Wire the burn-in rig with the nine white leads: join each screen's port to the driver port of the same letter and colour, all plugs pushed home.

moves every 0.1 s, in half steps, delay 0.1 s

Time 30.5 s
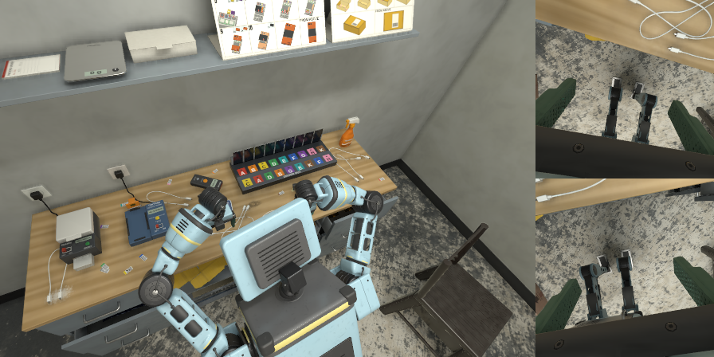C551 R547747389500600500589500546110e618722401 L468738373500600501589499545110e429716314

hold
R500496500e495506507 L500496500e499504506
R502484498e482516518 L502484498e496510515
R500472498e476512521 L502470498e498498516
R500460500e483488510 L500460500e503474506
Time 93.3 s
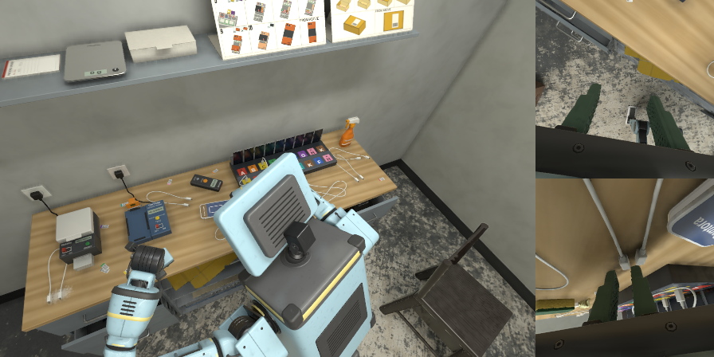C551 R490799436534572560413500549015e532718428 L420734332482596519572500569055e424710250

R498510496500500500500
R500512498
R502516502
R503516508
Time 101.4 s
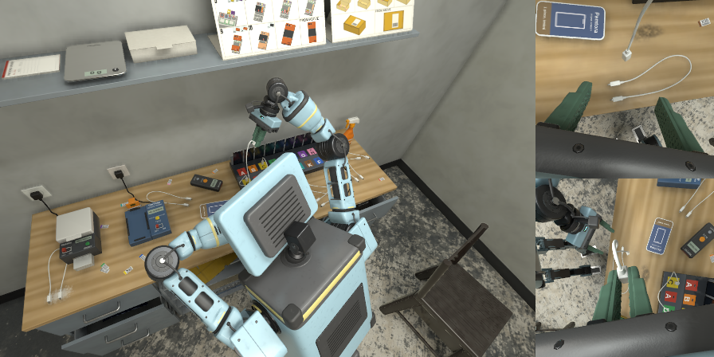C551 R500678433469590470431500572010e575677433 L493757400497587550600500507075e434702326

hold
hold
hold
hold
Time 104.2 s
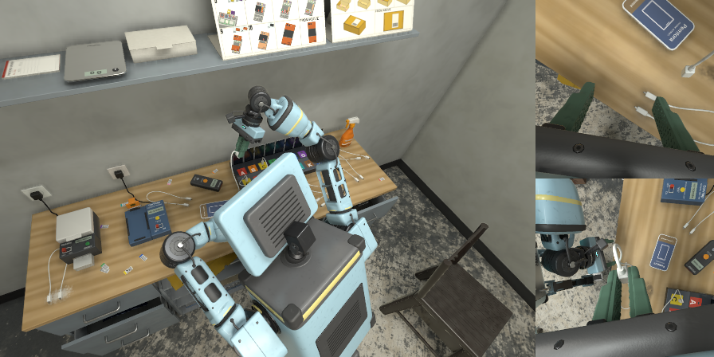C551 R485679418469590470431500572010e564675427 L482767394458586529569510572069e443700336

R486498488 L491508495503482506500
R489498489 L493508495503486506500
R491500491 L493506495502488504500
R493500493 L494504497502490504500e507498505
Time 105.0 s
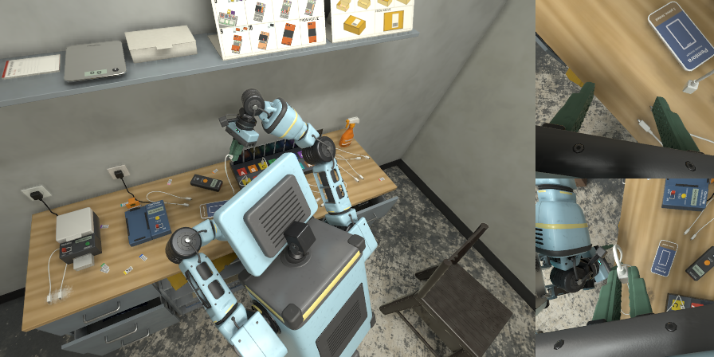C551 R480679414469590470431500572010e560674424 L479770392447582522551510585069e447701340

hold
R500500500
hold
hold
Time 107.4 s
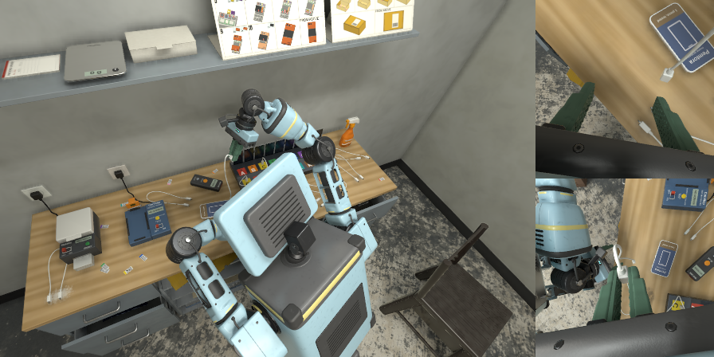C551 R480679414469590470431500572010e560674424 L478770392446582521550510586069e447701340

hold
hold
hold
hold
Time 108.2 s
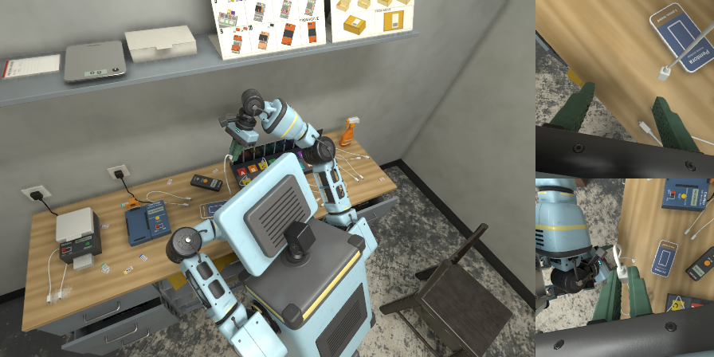C551 R480679414469590470431500572010e560674424 L478770392446582521550510586069e447701340

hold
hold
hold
L501502506502500498500
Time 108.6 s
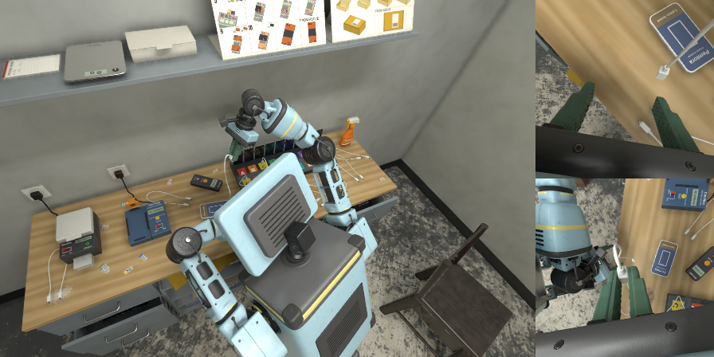C551 R480679414469590470431500572010e560674424 L478770392446582521550510586069e447701340

L502506514504502498500
L505510524506506497500
L506512532507508495500
L506512535509508495500
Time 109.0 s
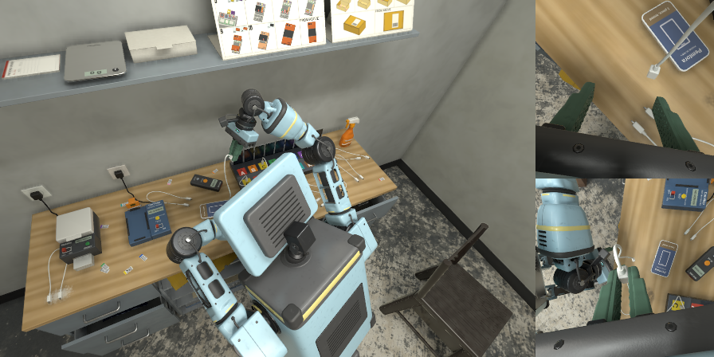C551 R480679414469590470431500572010e560674424 L479772396449582526553507585069e447702341

L506510533509508495500e502504504
L505508526505506495500e502504504
L504506518504504498500
L503504508
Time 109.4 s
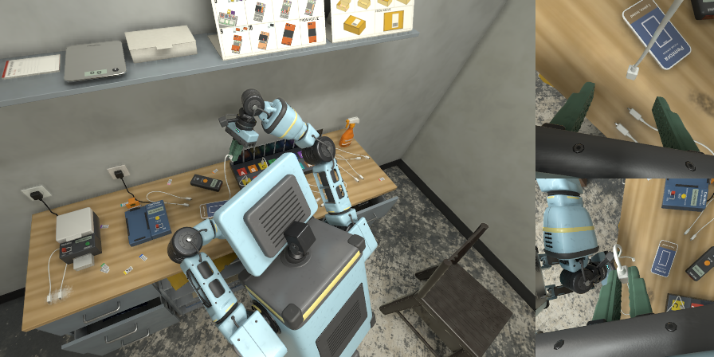C551 R480678413469590470431500572010e560674424 L480774402453582532557500582069e447704342

hold
hold
R507500507
R516500516
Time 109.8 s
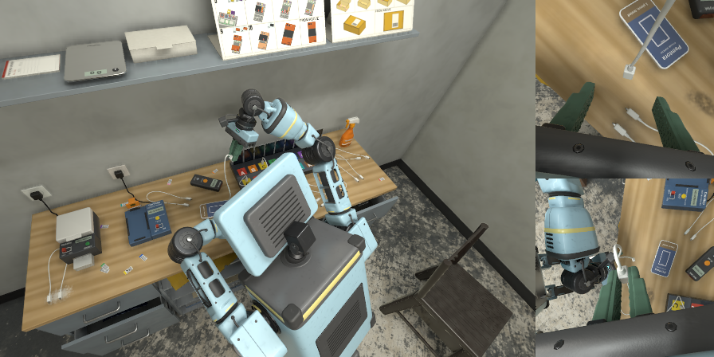C551 R480679414469590470431500572010e560674424 L481774403453582533557500582069e447705342

R530500527
R541498535
R550498546
R557500553
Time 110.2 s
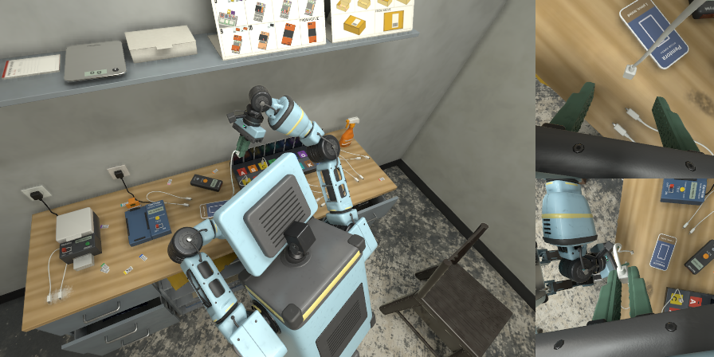C551 R487678420469590470431500572010e565675427 L481774403453582533557500582069e447705342

R555500550e545504519
R543500541502500498500
R532500528
R518500518
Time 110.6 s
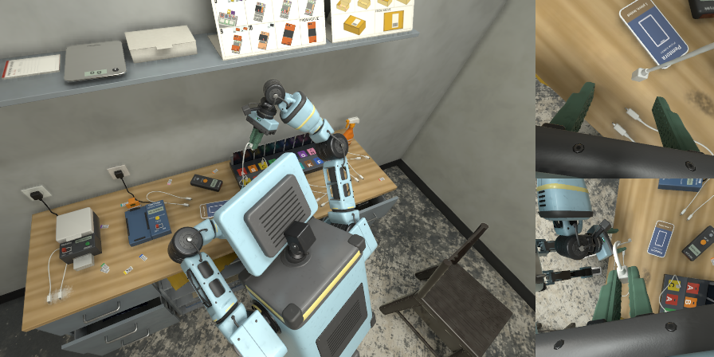C551 R498678430470591471431500572010e574676431 L481774403453582533557500582069e447705342

R509500509
hold
R500500500
hold
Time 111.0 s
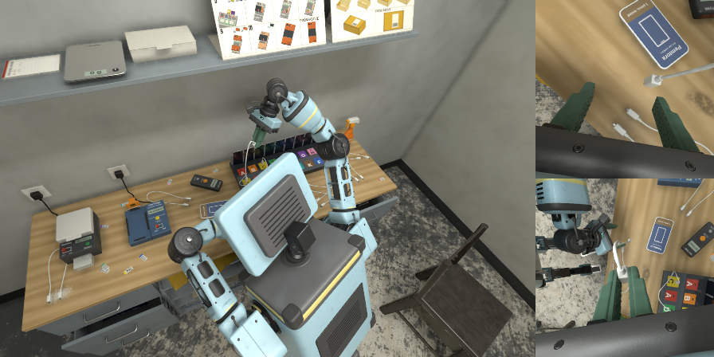C551 R500678432470591471431500572010e575676432 L481774403453582533557500582069e447705342

hold
hold
hold
hold
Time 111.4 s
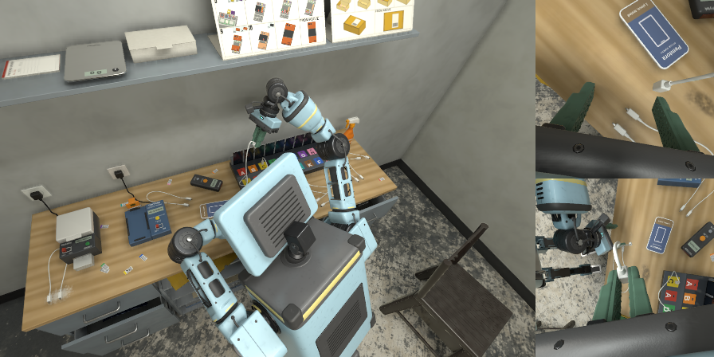C551 R500678432470591471431500572010e575676432 L481774403453582533557500582069e447705342

hold
hold
hold
hold
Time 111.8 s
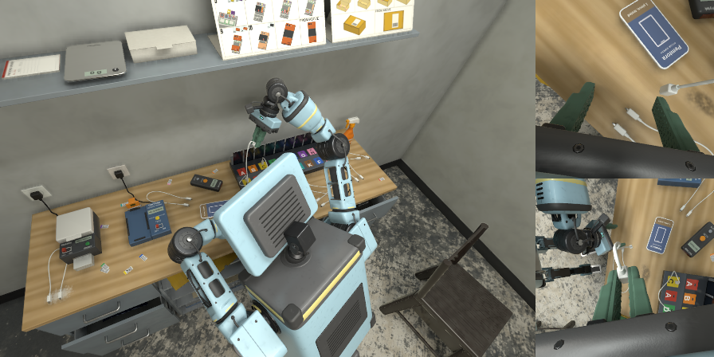C551 R500678432470591471431500572010e575676432 L481774403453582533557500582069e447705342

hold
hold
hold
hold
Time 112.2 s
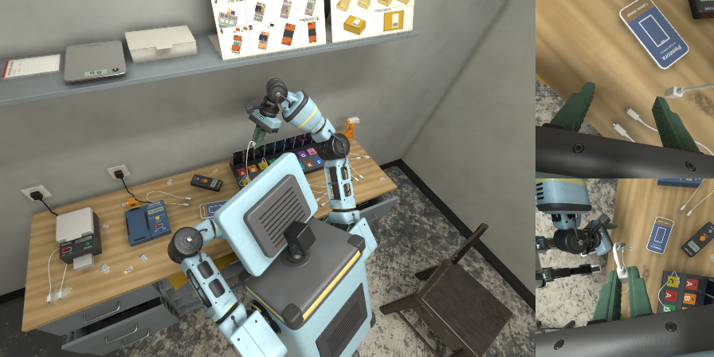C551 R500678432470591471431500572010e575676432 L481774403453582533557500582069e447705342

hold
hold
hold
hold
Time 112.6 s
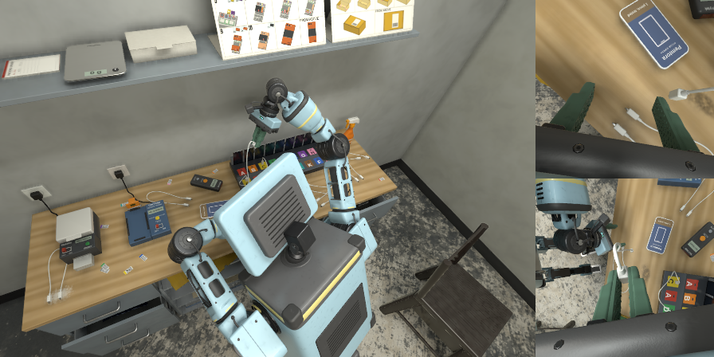C551 R500678432470591471431500572010e575676432 L481774403453582533557500582069e447705342

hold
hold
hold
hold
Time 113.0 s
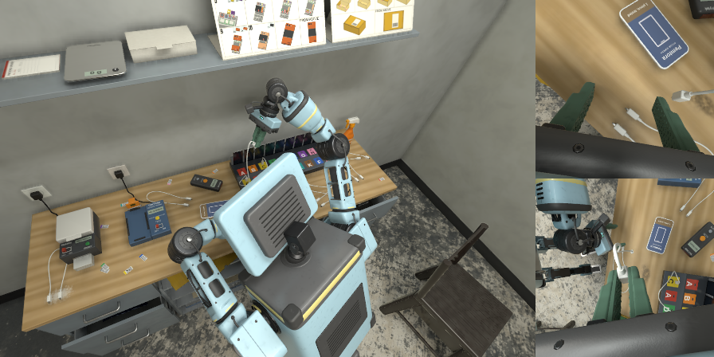C551 R500678432470591471431500572010e575676432 L481774403453582533557500582069e447705342

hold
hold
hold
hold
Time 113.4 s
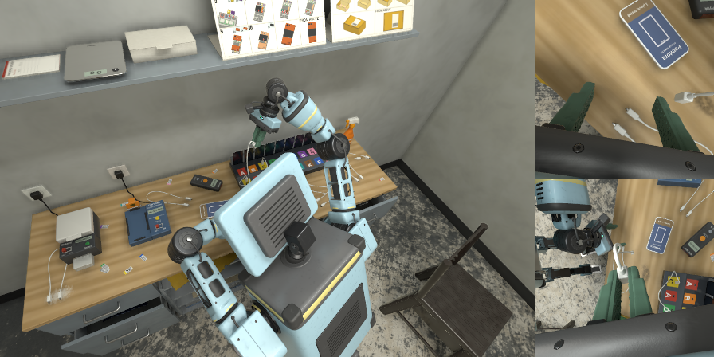C551 R500678432470591471431500572010e575676432 L481774403453582533557500582069e447705342

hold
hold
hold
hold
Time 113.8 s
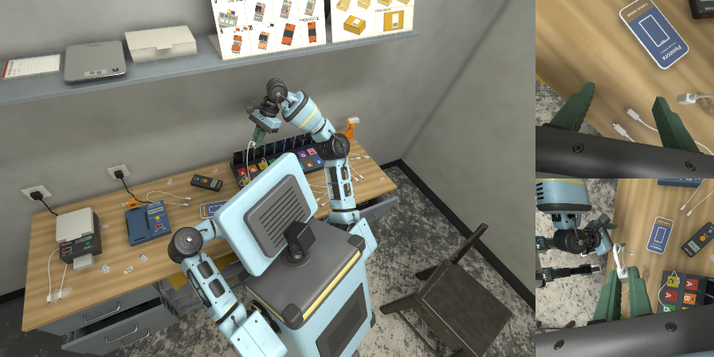C551 R500678432470591471431500572010e575676432 L481774403453582533557500582069e447705342

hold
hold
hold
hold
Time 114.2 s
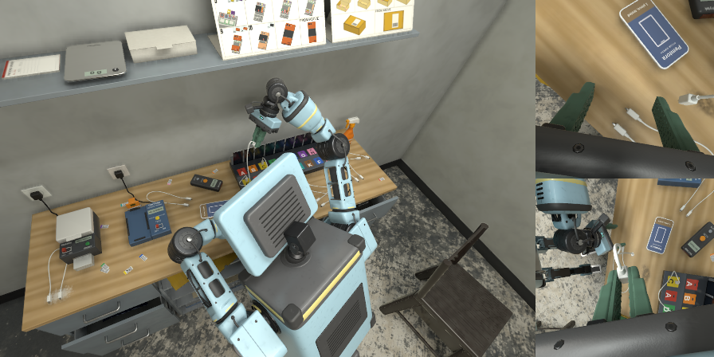C551 R500678432470591471431500572010e575676432 L481774403453582533557500582069e447705342

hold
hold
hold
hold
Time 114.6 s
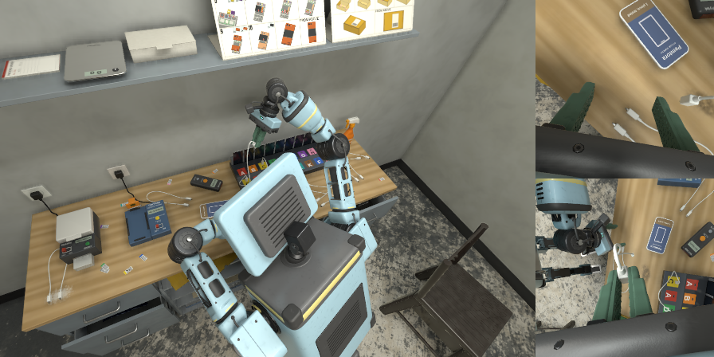C551 R500678432470591471431500572010e575676432 L481774403453582533557500582069e447705342

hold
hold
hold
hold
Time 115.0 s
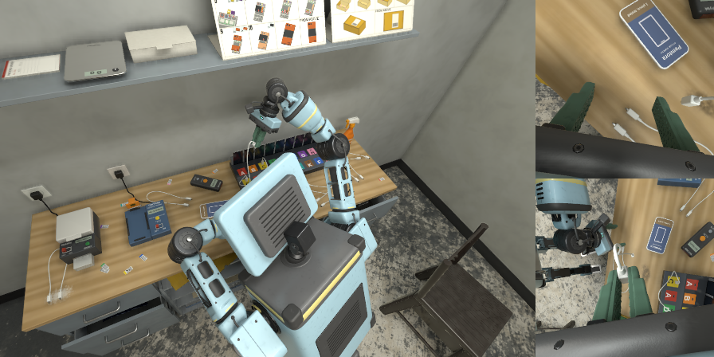C551 R500678432470591471431500572010e575676432 L481774403453582533557500582069e447705342

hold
L509500511
L521500522502502500500
L539500537
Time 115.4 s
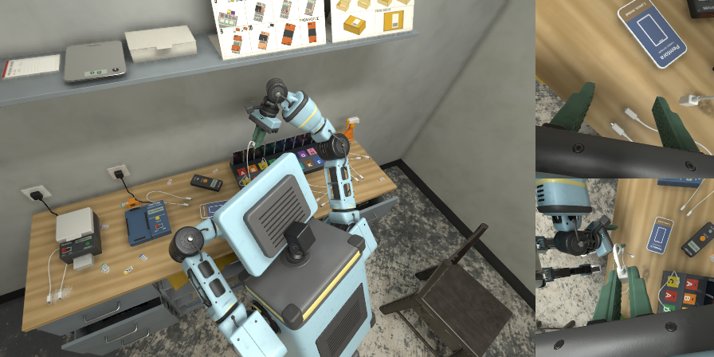C551 R500678432470591471431500572010e575676432 L482774404453582533557500582069e448705343

L551498550504502498500e545508537
L558498557504504498500e551508538
L555498554504504498500e553508536
L543500541e542510527
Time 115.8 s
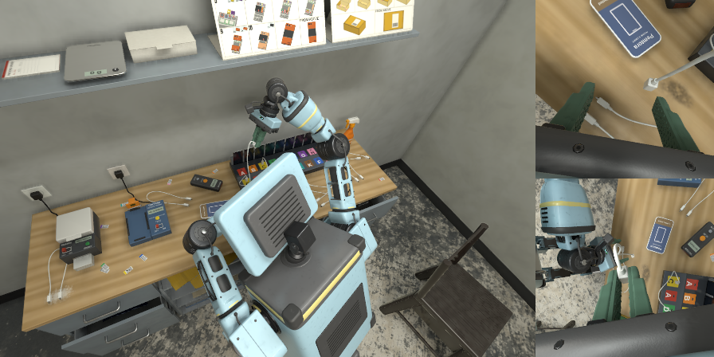C551 R500678432470591471431500572010e575676432 L493774415455582536559497581069e457707350

R500500500 L528500527502502500500e520518516
L514498512e507514507
L502500504e498506500
hold
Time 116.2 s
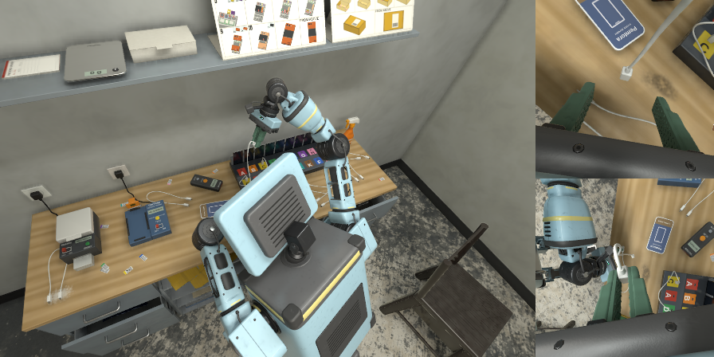C551 R500678432470591471431500572010e575676432 L499774420456582537560496580069e463710354

hold
L500500500
L500500500500500500493
L496504502
L491510507500502500480
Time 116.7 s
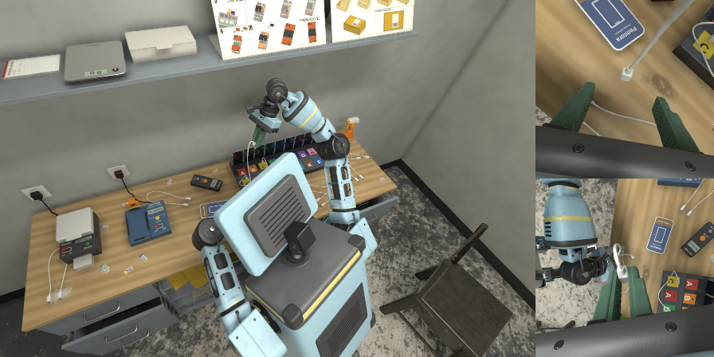C551 R500678432470591471431500572010e575676432 L498774420456582537560496580068e463710354

L483518512502504498500
L478524515502506498489
L476522517502506498500
L478514517502504500492
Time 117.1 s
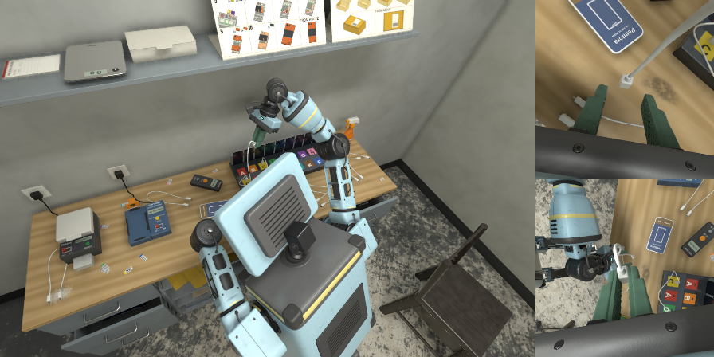C551 R500678432470591471431500572010e575676432 L495777422458582539562495578037e461712354

L480508517
L482504514500500500496
L487502510
L493500505
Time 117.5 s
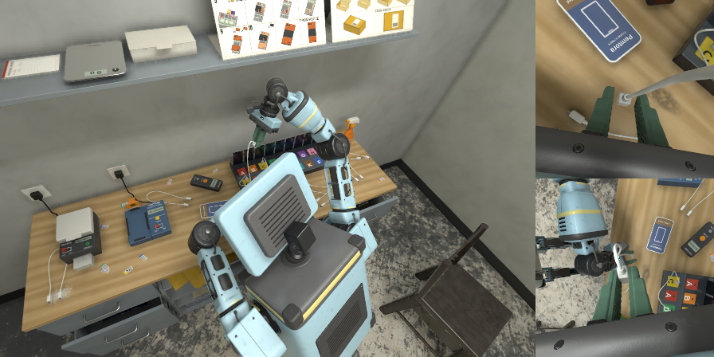C551 R500678432470591471431500572010e575676432 L491780426458582540563494577025e459714353

L496500502
L498500502
hold
L500500500500500500492
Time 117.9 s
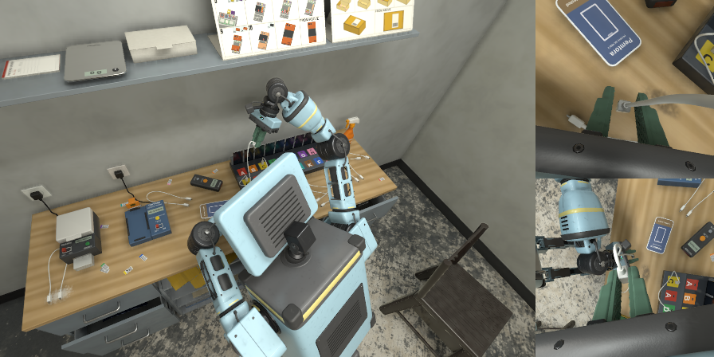C551 R500678432470591471431500572010e575676432 L489780427458582540563494577025e459715353

hold
hold
hold
L500500500500500500482
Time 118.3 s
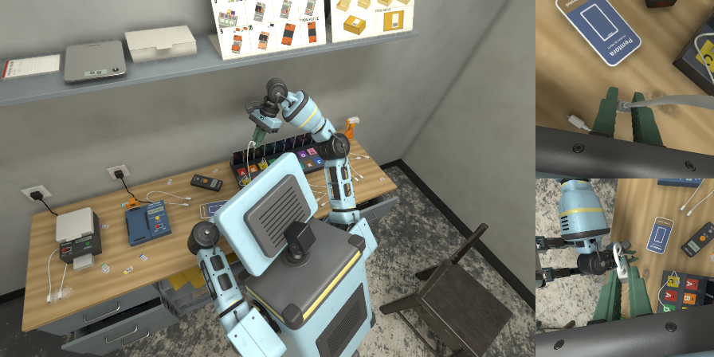C551 R500678432470591471431500572010e575676432 L489780427458582540563494577017e459715353

hold
hold
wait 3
B501498497
B505493487
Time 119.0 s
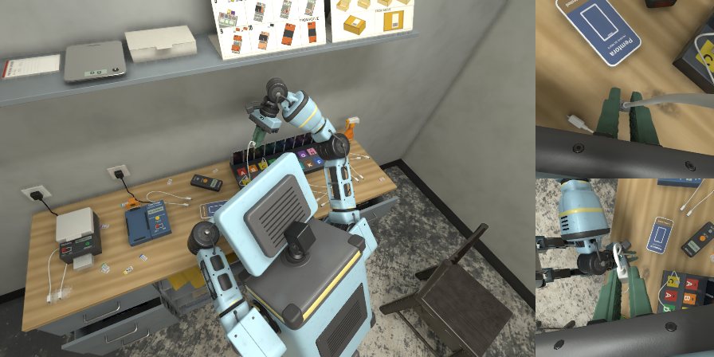C551 R500678432470591471431500572010e575676432 L489780427458582540563494577012e459715353

B510485473
B515477460
B519471451
B521468445
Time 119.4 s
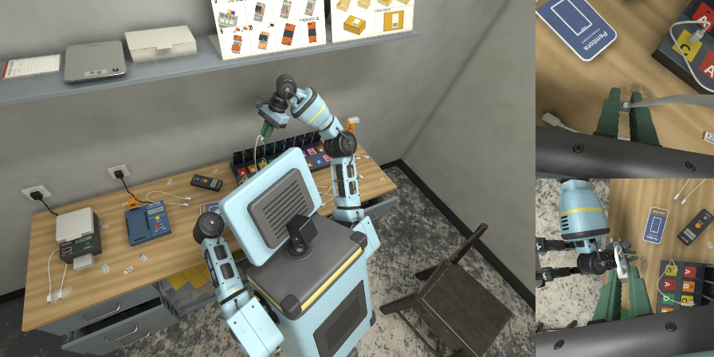C551 R510678442468591474436500577010e586676437 L499780438462582543569494572012e464715367

B522467442
B521468444
B518471449
B515476458
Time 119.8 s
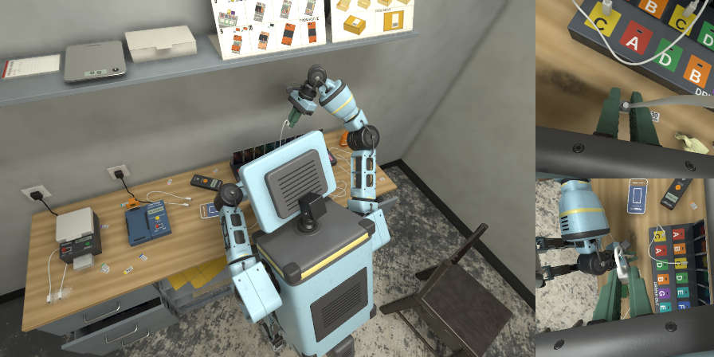C551 R538678465464591479451500587010e611676447 L526780463469582549580494560012e479715399

B511483470
B507491483
hold
hold
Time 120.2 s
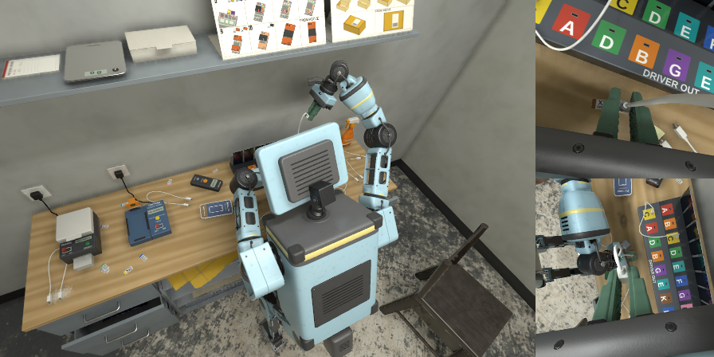C551 R556679476462591483459500591010e626676451 L544780475474582552586495551012e490715415

R498498496
hold
L502500502
hold
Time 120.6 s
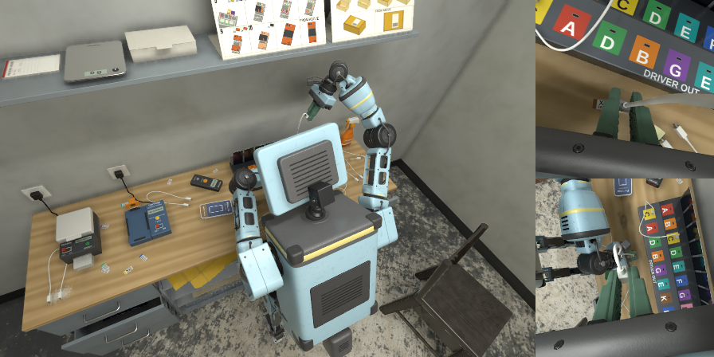C551 R555678475462591483459500591010e626676450 L543780474474582552586494551012e490715415

hold
hold
hold
R494504503 L488498501
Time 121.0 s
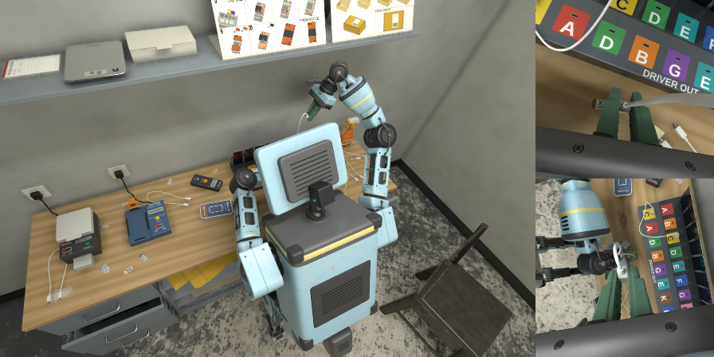C551 R555678475462591483459500591010e626676450 L543780474474582552586494551012e490715415

R486510504 L474496501
R476516505 L452492502502502502500
R467522506 L434490502502504504500
R459528509502502502500 L416486502502504504500e428484475
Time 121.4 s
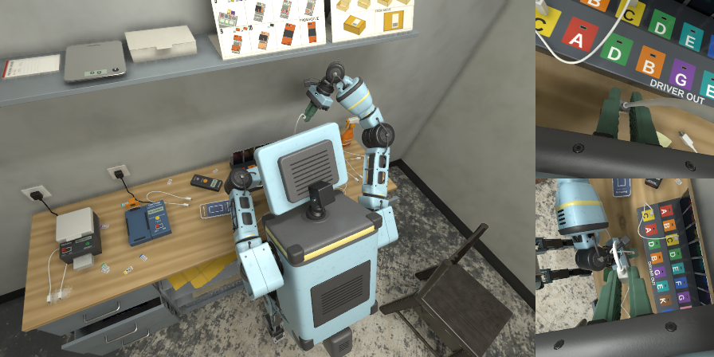C551 R551681476462591483459500591010e625677451 L536778475474581553586494550012e485714414

R455532510 L402484502502504502500e423478467
R453534510500500502500 L398482503500504504500
R451534510500500502500 L398484505500504504500
R451534512 L400486508502504504500
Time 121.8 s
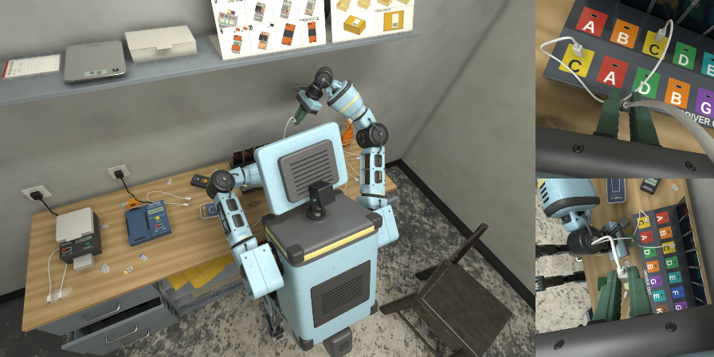C551 R541688478461591484460499591010e620679453 L515775476474579555588496547012e468710407

R451532510502502502500 L403484512504504503500e438492457
R451532510 L413488527502504504500e458490467
R453532510 L425494544502504504500
R453534512500500504500 L437504562502504504500
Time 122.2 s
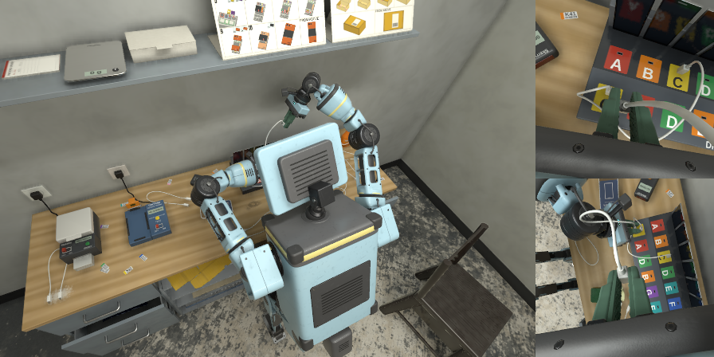C551 R531695481460590485460498592010e613682455 L494772481474577558590497544012e455709399

R451536512 L449518573502504504500
R451532512502502502500 L463528573504504503500e519532522
R453534510 L470542564504504503500e523534523
R459530509 L480550547502504504500e521536520
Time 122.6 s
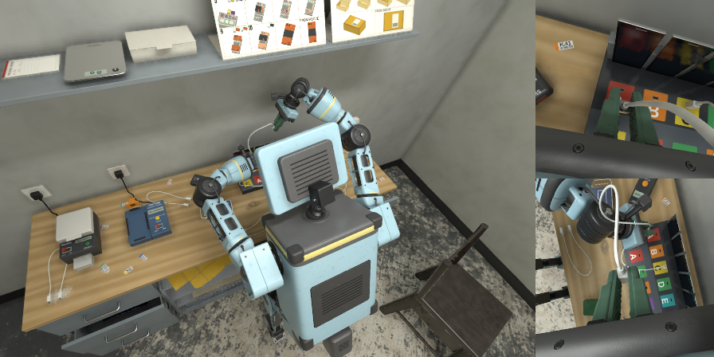C551 R520703483459590486461497592010e605685456 L484777496473576560591499542012e456714401

R465524508500500502500 L488554534502504504500e516536514
R474518505 L496550517502502502500
R484510502 L499534508
R492504501 L500520502
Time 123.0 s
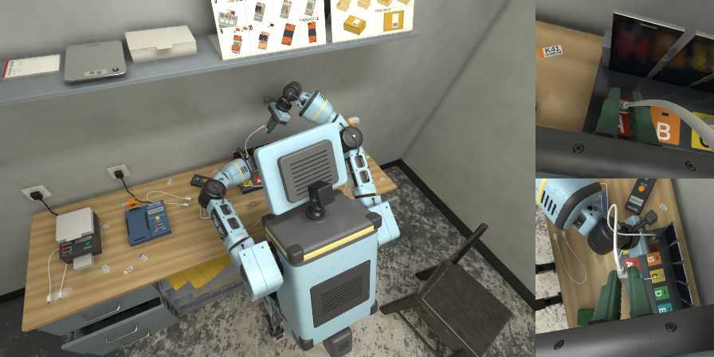C551 R513708485458590486461496592010e598688455 L481787502473574561592500540012e459722404

R498502500 L500514500
hold
hold
hold
L499502504496500499500
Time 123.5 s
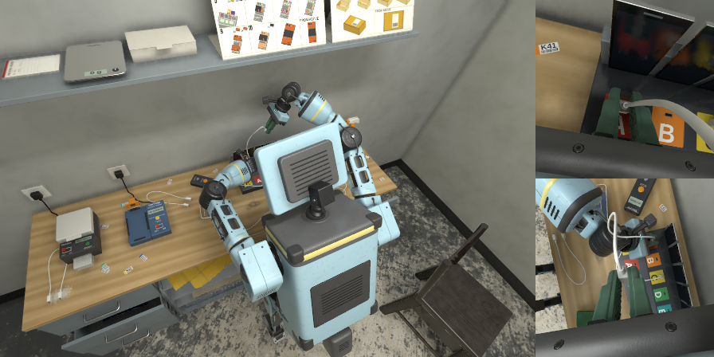C551 R512708485458590486461496592010e597688455 L481790502473574561592500540012e460724405

L497506508492500497500
L495506509489500495500
L495506509489500495500
L499510506
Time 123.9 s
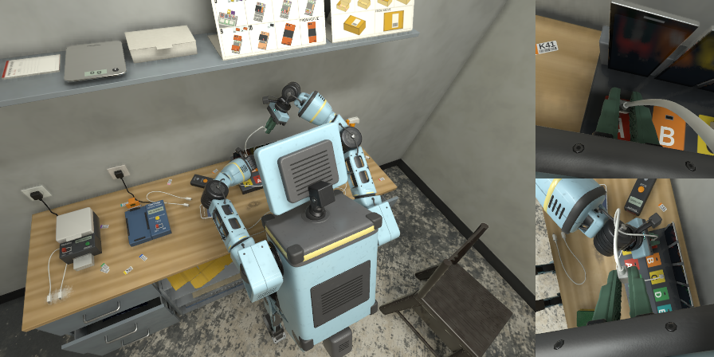C551 R513708485458590486461496592010e597688455 L480791503475578557592500540012e462725406

L500514502
L501508494500500500500
L503506490
L503508496
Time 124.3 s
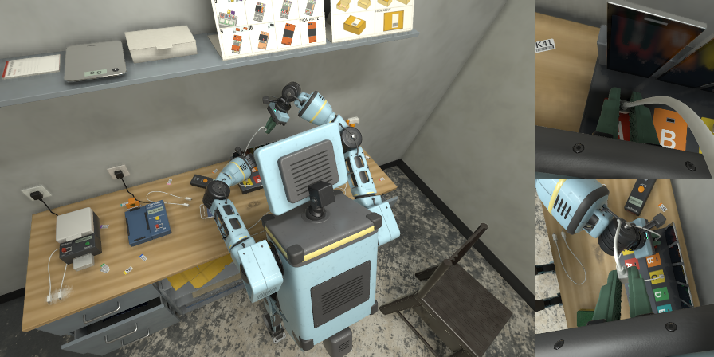C551 R513708485458590486461496592010e597688455 L480792504475579556592500540012e463726406

L504508501
L506508503
L506512503
L500516500e502500502
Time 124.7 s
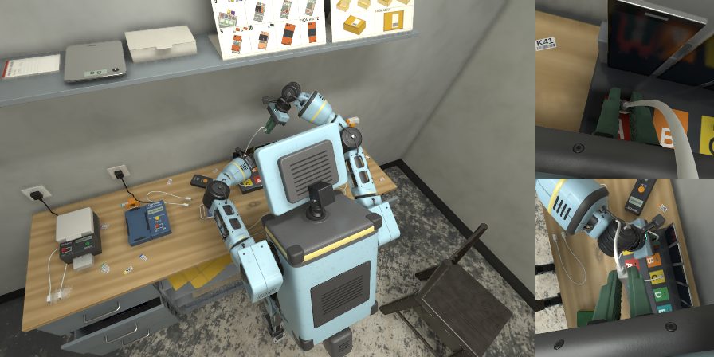C551 R512708485458590486461496592010e597688455 L481792504475580555591501540012e463727407

L496524497
L496534497
L498544498
L498546498
